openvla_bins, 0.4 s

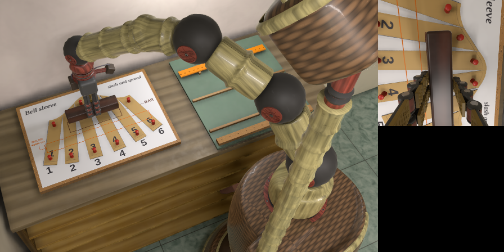R -323 -66 1497, -6 52 85, -40 -80 46, 39. Base. Camera 1291, 3 -57 -82

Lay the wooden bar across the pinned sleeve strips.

128 134 135 128 128 128 60 128 128 128
